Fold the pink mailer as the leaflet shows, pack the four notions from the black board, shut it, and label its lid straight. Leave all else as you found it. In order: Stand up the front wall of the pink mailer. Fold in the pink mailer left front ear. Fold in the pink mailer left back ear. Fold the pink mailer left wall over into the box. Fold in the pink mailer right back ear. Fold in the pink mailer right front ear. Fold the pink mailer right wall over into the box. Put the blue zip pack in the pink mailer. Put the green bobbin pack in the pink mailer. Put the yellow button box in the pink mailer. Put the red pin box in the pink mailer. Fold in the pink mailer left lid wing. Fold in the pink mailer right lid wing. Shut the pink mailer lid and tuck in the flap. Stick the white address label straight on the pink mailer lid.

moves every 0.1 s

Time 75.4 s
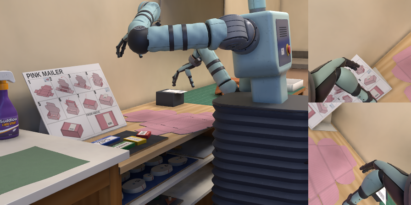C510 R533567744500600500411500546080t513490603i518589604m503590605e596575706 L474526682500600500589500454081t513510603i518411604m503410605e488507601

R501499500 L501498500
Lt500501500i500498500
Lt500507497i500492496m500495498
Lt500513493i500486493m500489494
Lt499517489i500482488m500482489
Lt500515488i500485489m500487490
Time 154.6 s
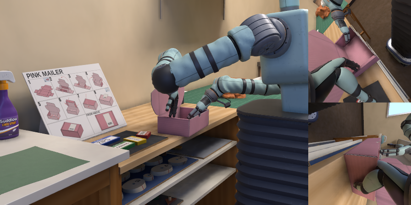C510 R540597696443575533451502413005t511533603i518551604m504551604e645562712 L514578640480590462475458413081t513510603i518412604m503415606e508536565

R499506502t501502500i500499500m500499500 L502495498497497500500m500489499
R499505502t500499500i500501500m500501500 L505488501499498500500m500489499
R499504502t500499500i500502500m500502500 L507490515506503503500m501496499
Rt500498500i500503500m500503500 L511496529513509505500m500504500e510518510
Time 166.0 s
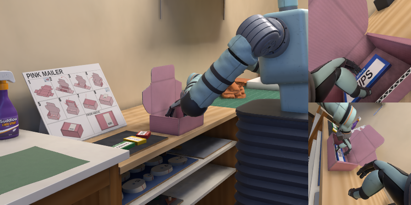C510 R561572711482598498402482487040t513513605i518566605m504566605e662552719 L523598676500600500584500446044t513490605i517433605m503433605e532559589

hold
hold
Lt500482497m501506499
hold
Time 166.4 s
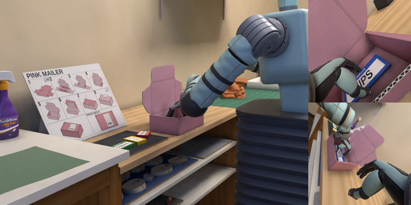C510 R561572711482598498402482487040t513513605i518566605m504566605e662552719 L523598675500600500584500446044t513490605i517433605m503433605e532559588

hold
Lt500491499i500505499m500503499
Lt501500500i500501500m499500500
Lt501501500i500499500m499499500
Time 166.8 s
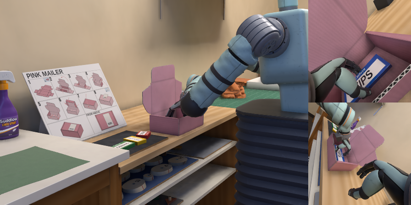C510 R561572711482598498402482487040t513513605i518566605m504566605e662552719 L523598675500600500584500446045t512490604i517433605m504432605e532559588

Lt501502500i500498500m500499500
Lt500502500i500498500m500498500
Lt500502500i500497500m500497500
Lt500507500i500492500m500492500
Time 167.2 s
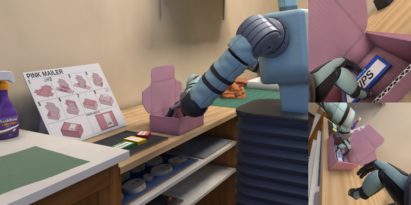C510 R561572711482598498402482487040t513513605i518566605m504566605e662552719 L523598675500600500584500446051t513494604i518430605m503430605e532559588

Lt500506500
hold
hold
L500495499
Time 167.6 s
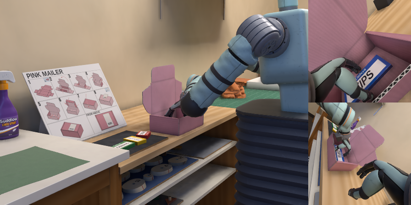C510 R561572711482598498402482487040t513513605i518566605m504566605e662552719 L523598675500600500584500446063t513499605i518423605m503423605e532559588

L501488499m500499500
L503475498e497496503
L505459496t500499500e497496505
L503454491e499498503
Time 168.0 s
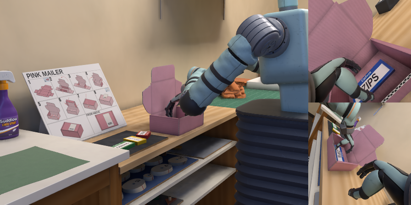C510 R561572711482598498402482487040t513513605i518566605m504566605e662552719 L524588675500600500584500446064t513499604i518423605m503423605e532558589

L498460483e499500497
L490472471e495503484
L480487459e490505467
L473496451499499500500e488503456
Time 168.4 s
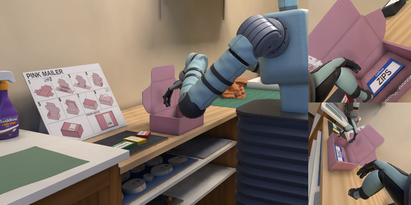C510 R562572711482598498402482487040t513513605i518566605m504566605e662552719 L521576666500600501584500446063t513499604i518423605m503422605e529560581

L471499448e488499451
L471500448500498500500e489496448
L471501449
L469502450499499500500
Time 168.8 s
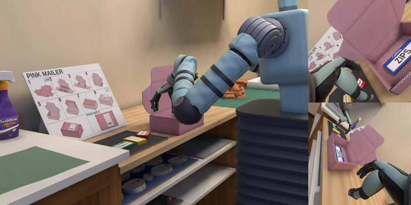C510 R561572711482598498402482487040t513513605i518566605m504566605e662552719 L507576640500600501585500447063t513499604i518423605m503422605e525559558

L467504452
L466507455
L465509456500499500500
L464510456
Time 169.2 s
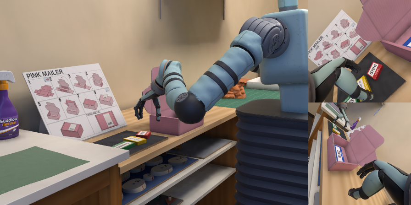C510 R561572711482598498402482487040t513513605i518566605m504566605e662552719 L492580620501600500585500448063t513499604i518423605m503422605e525552536

L463510457500499501500
L464511458
L466512460500499500500
L472514467
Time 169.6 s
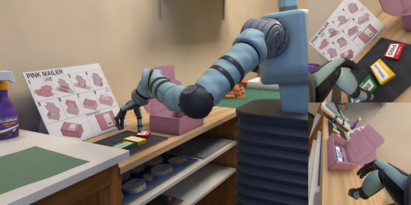C510 R561572711482598498402482487040t513513605i518566605m504566605e662552719 L476585602501600500586500449063t513499604i518423605m503422605e528545522

L482519477
L491517487499499501500
L497507495
hold
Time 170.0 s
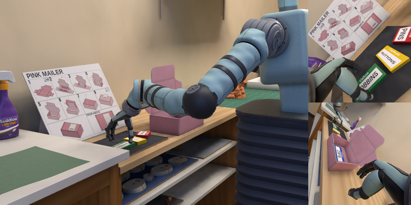C510 R561572711482598498402482487040t513513605i518566605m504566605e662552719 L470592595500600500586500450063t513499604i518423605m503422605e530545520

L501499500
hold
L501504499t500495500i500505500m500505500
L501513498
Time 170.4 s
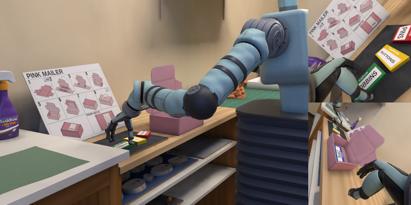C510 R561572711482598498402482487040t513513605i518566605m504566605e662552719 L470594595500600500586500450059t513497604i518425605m503424605e530546520

L501515498t500495500i500505500m500505500
L501509498t500495500i500505500m500505500
L501504499t500495500i500505500m500505500
Li500505500m500505500
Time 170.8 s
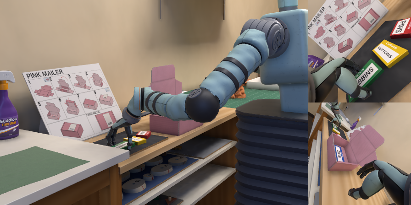C510 R561572711482598498402482487040t513513605i518566605m504566605e662552719 L470598594500600500586500450048t513491604i517431605m503430605e532548521

Lt500496500i500505500m500505500
Lt500496500i500505500m500505500
Lt500496500i500505500m500505500
Lt500501500i501500500m500505500
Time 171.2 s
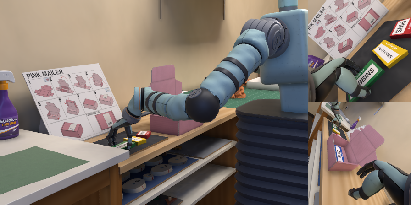C510 R561572711482598498402482487040t513513605i518566605m504566605e662552719 L470598594500600500586500450042t513489605i517434605m503434605e532548521

L501495499t500495500i500503500m500501500
L501490499t501488499i500507499m500503499
L502482502t501481497i499510498m500503499
L506473506t501483497m500505498
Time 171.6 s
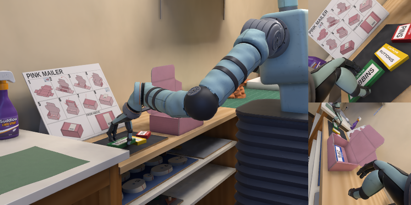C510 R561572711482598498402482487040t513513605i518566605m504566605e662552719 L471592595500600500586500450040t513487605i517435605m503435605e531546520

L515470516t501482497i500512498m501507499
L526475529t501483497
L533480538500501500500
L536482542
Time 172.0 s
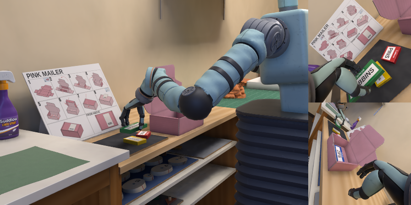C510 R561572711482598498402482487040t513513605i518566605m504566605e662552719 L480583606499600500586500449039t513487605i518435605m504435606e528547525

L537482543501502499500
L537482543
L536485543500501500500
L535488544
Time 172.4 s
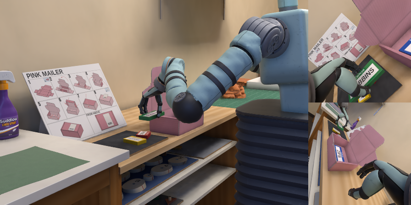C510 R561572711482598498402482487040t513513605i518566605m504566605e662552719 L498576628500600500585500448039t513487605i518436605m504435606e524553542

L534491547500501500500
L533496549500502499500
L531499549
L530500549
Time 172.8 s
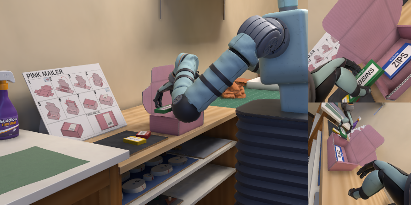C510 R561572711482598498402482487040t513513605i518566605m504566605e662552719 L512575650500600499584499447039t513487605i518436605m504435606e525558566

L530500548
L530501548e512497548
L525507542501501501500e509494538
L516517531e506495523
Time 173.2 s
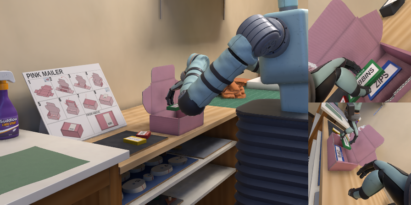C510 R561572711482598498402482487040t513513605i518566605m504566605e662552719 L523577669500600499584500446039t513487605i518436605m504435606e530558587

L506528519e502498510
L497537509e499499500
L494535503e498501496
L496524499e499501496
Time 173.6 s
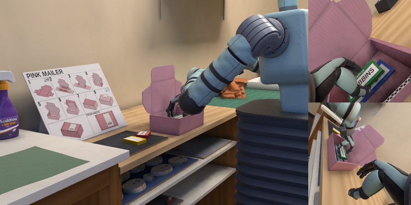C510 R561572711482598498402482487040t513513605i518566605m504566605e662552719 L523593676500600499584500446039t513487605i518436605m504435606e531558590

L499514498
L500505498
hold
hold
hold
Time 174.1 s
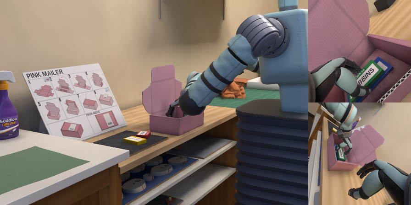C510 R561572711482598498402482487040t513513605i518566605m504566605e662552719 L523596675500600500584500446039t513487605i518436605m504435606e531558589

hold
hold
L500498498
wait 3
Lt501491499i500506499m500503499
Lt500501500i500501500m500501500
Li500499500m500499500
Lt500501500i500498500m500498500
Lt500501500i500497500m500497500
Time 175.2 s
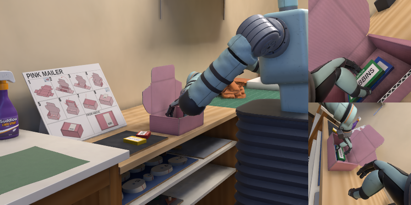C510 R561572711482598498402482487040t513513605i518566605m504566605e662552719 L523595675500600500584500446043t513490605i518435605m504434606e531558588

Lt500502500i500497500m500497500
Lt500508500i500492500m500492500
Lt500512500i500487500m500487500
Lt500516500i499483500m500484500
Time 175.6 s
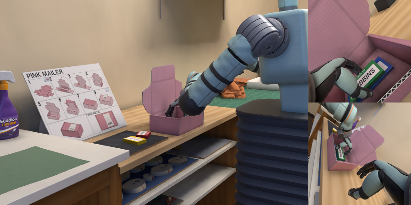C510 R561572711482598498402482487040t513513605i518566605m504566605e662552719 L523595675500600500584500446053t513494605i518429605m504428606e531558588

Lt500516498i499484498m500483499
Lt500510498
hold
hold
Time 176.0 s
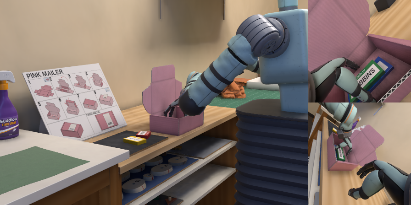C510 R561572711482598498402482487040t513513605i518566605m504566605e662552719 L523595675500600500584500446081t513511603i517413605m504410605e531558588

hold
L500494499
L500487499
L502475497
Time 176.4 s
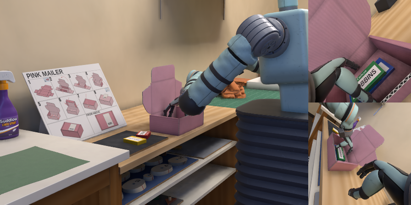C510 R561572711482598498402482487040t513513605i518566605m504566605e662552719 L523593675500600500584500446081t513511603i517414605m504409605e531558589

L506459495
L503458487e498498500
L493469474e492499486
L483481462499501500500
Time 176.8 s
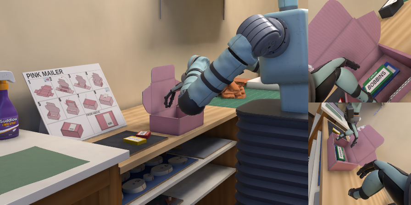C510 R562572711482598498402482487040t513513605i518566605m504566605e662552719 L523578669500600501584501446081t513511603i517414605m504409605e530558586

L476492453499502500500
L472498448500502500500
L471499447500502500500
L470501449499502500500e488489444
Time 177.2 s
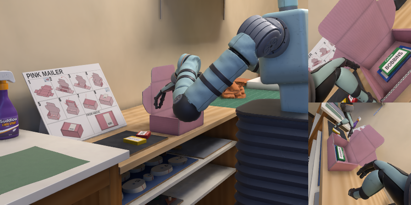C510 R561572711482598498402482487040t513513605i518566605m504566605e662552719 L511576648500600501582501443081t513511603i517413605m504409605e525558564

L468504451499502500500
L465508455
L462512459500502499500
L461515462500503500500
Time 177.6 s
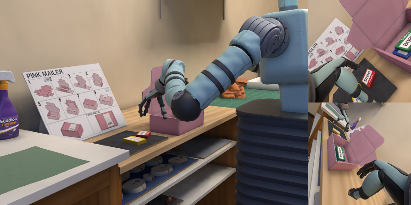C510 R561572711482598498402482487040t513513605i518566605m504566605e662552719 L498579630500600500581500441081t513511603i517413605m504409605e523551541

L461517465
L467520472500502500500
L478523481
L489519489
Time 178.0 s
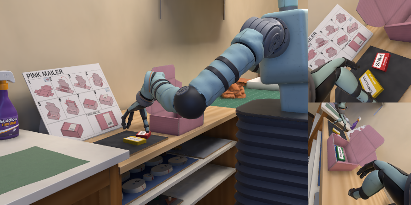C510 R561572711482598498402482487040t513513605i518566605m504566605e662552719 L482589616501600500578500437081t513511603i517413605m504409605e525548531

L496508496
hold
hold
hold
hold
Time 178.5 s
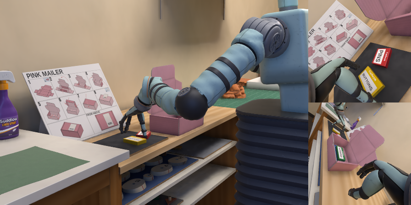C510 R561572711482598498402482487040t513513605i518566605m504566605e662552719 L480592615500600500578500438081t513511603i517413605m504409605e525548530

L502499500
L502499501
hold
hold
hold
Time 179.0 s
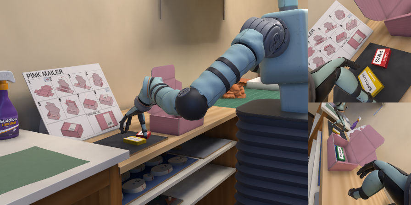C510 R561572711482598498402482487040t513513605i518566605m504566605e662552719 L481592615500600500578500438081t513511603i517412605m504409605e525548531

L502508501t500496501i500505500m500506500
L503517503
L502514502t500495501i500504500m500504500
L501506501t500492501i501500499m500506500
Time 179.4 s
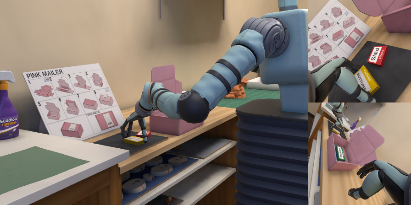C510 R561572711482598498402482487040t513513605i518566605m504566605e662552719 L481597616500600500578500438078t513507604i517420607m504414605e527551532

Li501493498m500506500
Lt499494500
Lt499500500m500506500
Lm500506500
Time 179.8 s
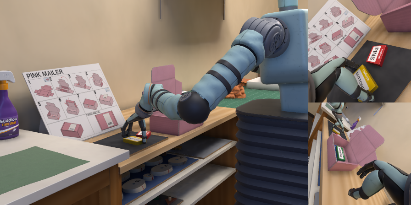C510 R561572711482598498402482487040t513513605i518566605m504566605e662552719 L481598616500600500578500438071t513501604i518415606m504420605e527551532

Lt500496501i500499500m500501501
Lt501486501i500504501m500501500
L501493500t501479500i499508502m500502500
L501486500t501481500i499509502m500506500
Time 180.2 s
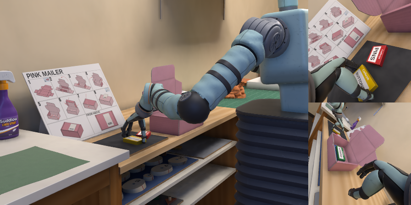C510 R561572711482598498402482487040t513513605i518566605m504566605e662552719 L481597616500600500578500438067t513497605i518417606m504419605e527551532

L504476502t500485500m500509500
L510468506500499500500i500509502m500510500
L521467514500498500500
L532470523500497500500
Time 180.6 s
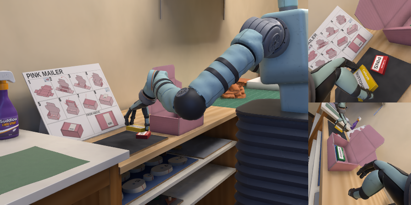C510 R561572711482598498402482487040t513513605i518566605m504566605e662552719 L486585620500600500579500439066t513498605i518418607m504420605e524549533

L537473529499496500500
L538476532499496500500i500506501m500508500
L536483537500497500500
L533490542
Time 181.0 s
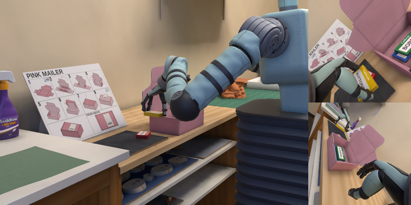C510 R561572711482598498402482487040t513513605i518566605m504566605e662552719 L500576632500600500582500443066t513498605i518419607m503421605e522554549

L532495545500499499500
L531499547
L530500548
L529499547501499501500t499483500i500505501m500506500e511501550
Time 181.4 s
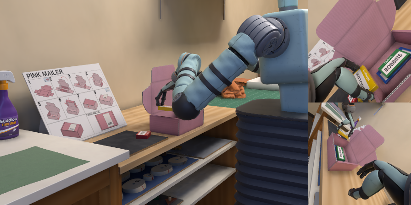C510 R561572711482598498402482487040t513513605i518566605m504566605e662552719 L513575653500600499583499444066t513499605i518419607m503421606e525558573

L530499547e513497549
L528501545e515495546
L522507539e512494536
L515515530501499500500e508494525
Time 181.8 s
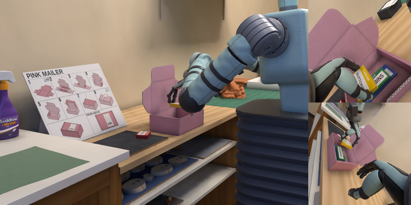C510 R561572711482598498402482487040t513513605i518566605m504566605e662552719 L526576674500600499584500445066t512499605i518419607m503421606e531556593

L505526519e503496512
L497533509e499498501
L495528502t502483500i499505501
L497517499
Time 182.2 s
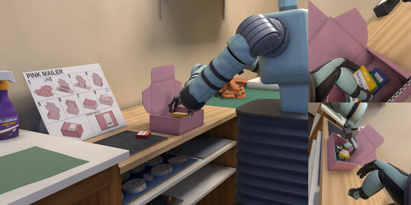C510 R561572711482598498402482487040t513513605i518566605m504566605e662552719 L527589682500600500584500446066t512499605i518419607m503421606e532555596

L499508498
hold
hold
hold
hold
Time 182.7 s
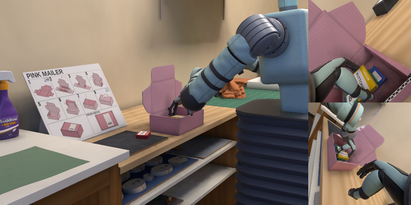C510 R561572711482598498402482487040t513513605i518566605m504566605e662552719 L527592682500600500584500446066t513499605i517419607m503421606e532556595

hold
L500498498
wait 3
Lt500491501i500503501m500504500
Lt501500500i500499500m500501500
Lt500501500m500499500
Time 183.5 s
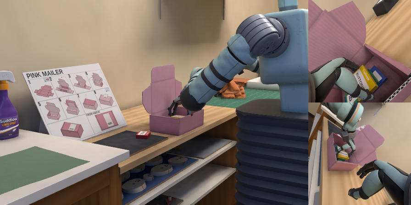C510 R561572711482598498402482487040t513513605i518566605m504566605e662552719 L527592682500600500584500446067t513499605i517418607m503420606e532556595

Lt500502500i500498500m500498500
Lt500502500i500498499m500497500
Lt500502500i500497499m500497500
Lt500502500i500496498m500497500
